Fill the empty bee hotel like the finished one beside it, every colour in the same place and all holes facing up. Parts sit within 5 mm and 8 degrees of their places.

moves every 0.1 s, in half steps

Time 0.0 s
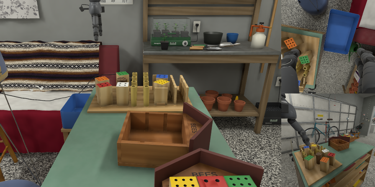C522 R438543585500600500489500599152t500408677i515590678m485590678e427432478

R497498500
B503499498
B512498493
B524496486
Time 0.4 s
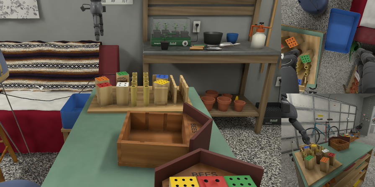C522 R442543583500600500491500600152t500408677i515590678m485590678e429432476

B533495480
B538494477
B538494477
B534494480
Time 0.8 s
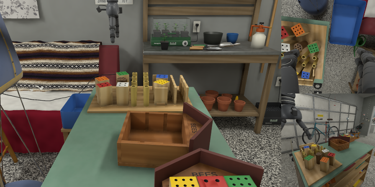C522 R466544572499600500497500600152t500408677i515590678m485590678e443433467

B527495484
B516497490
hold
hold
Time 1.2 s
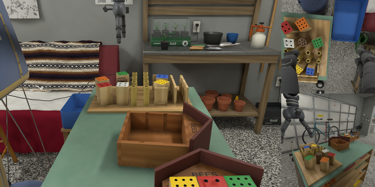C522 R472543567500600500500500600152t500408677i515590678m485590678e450432461

hold
hold
hold
hold
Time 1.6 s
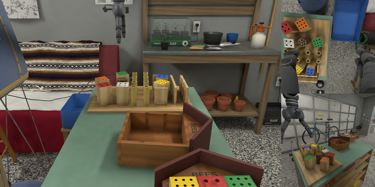C522 R473543567500600500500500600152t500408677i515590678m485590678e450432461

hold
hold
R505500497t500507500i500493500m500493500
R519506490500498500500t500512500i500488500m500488500
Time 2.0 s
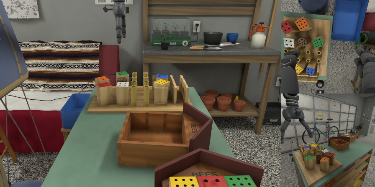C522 R474544567500600500499500600150t500413677i515585679m485585679e450432461

R539512481500492500500t500511500i500489500m500489500
R556516471500484500500t500509499i500490499m500490499
R564520467500474500500t500507499i500489499m500489499
R564520467500466500500t500506500i500489500m500489500e505504488
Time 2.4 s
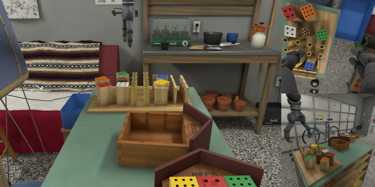C522 R486548560499600500484500599122t500425676i515570678m485570678e452435458

R562518466501464498500t500506500i500488500m500488500e502500491
R561518468500464497500t500507500i500488500m500488500
R560518469500462497500t500508500i500488500m500488500
R561518470501462498500t500508500i500488500m500488500
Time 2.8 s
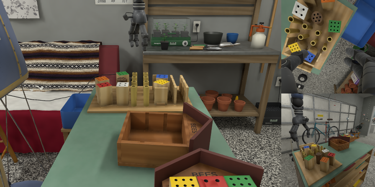C522 R500552553499600500457500590099t500434677i515556678m485556678e452435457

R563518469500464500500t500509500i500488500m500488500
R561518468500464500500t500509500i500488500m500488500
R558518471501462498500t500510500i500488500m500488500e502506507
R560518469500462497500t500510500i500488500m500488500
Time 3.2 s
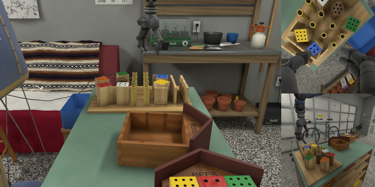C522 R514557546499600500433499575073t500445677i515541678m485541678e453436456

R560518469500462497500t500510500i500488500m500488500
R560520469501464498500t500512500i500488500m500488500
R561520470501464498500t500512500i500488500m500488500
R561518470500462497500t500512500i500489500m500489500e520536507
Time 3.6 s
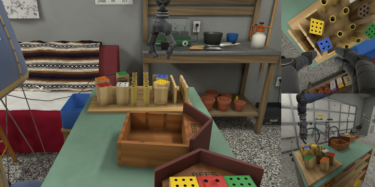C522 R528561539499600501415499553044t500460677i515527678m485527678e454438458

R560518469500462497500t500512500i500495500m500495500e530552502
R561520468500462500500t500512500i500496500m500496500e531558500
R560520469500462500500t500512500e528560508
R560520472500464497500t500503499i500495499m500495499e527560512
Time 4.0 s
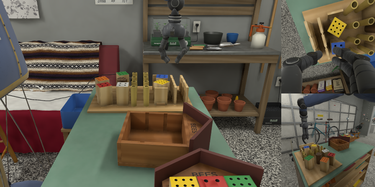C522 R541566532498600501404498527024t500474677i515521678m485521678e460448457

R558526471500464497500t500512495i500488496m500488496e527566512
R558534471498464499500t500504499i500498499m500498499e524572518
R550548474498472499500t500512497i500494498m500494498e525578521
R538552482500482497500t500497502i500506502m500506502
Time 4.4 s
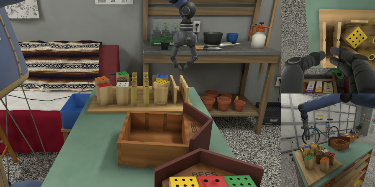C522 R553575526498600500400498504008t500483674i515514676m485514676e465462459

R522544490500492497500t500496502
R505526497
R497510500498500499500
hold
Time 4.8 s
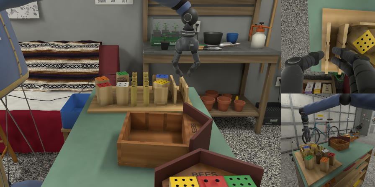C522 R555581525499600500400499502019t500478676i515520678m485520678e467467460

hold
hold
R497500500
hold
R497504503
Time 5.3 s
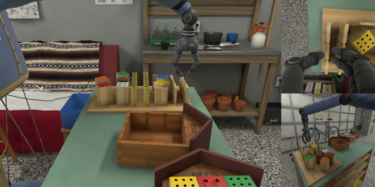C522 R555581525499600500400499502020t500478676i515520678m485520678e467467460

R499510504
R500522506
R502530507500498497500e511546515
R501534508e511548512
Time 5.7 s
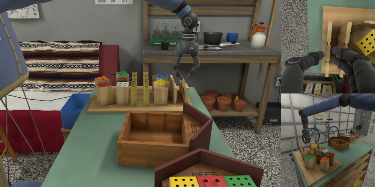C522 R556585525499600500400499502020t500478676i515520678m485520678e468472461

R497532503e509540511
R497522500
R497514500
R496506502
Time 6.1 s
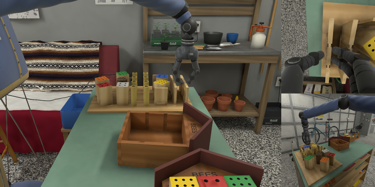C522 R556592526500600500400500501020t500478676i515520678m485520678e469476460

hold
hold
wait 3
R496494502
hold
